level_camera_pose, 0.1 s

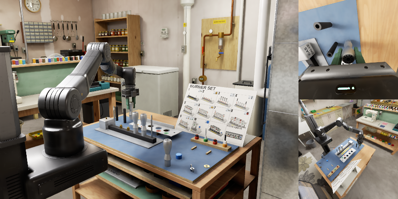R -129 416 1602, 0 100 0, 75 0 66, 34. Base. Camera 524, 0 22 97, 100 2 0
R468604650500600500575500566034 B500500500

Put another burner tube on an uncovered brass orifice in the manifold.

R467594649500600500575500566030
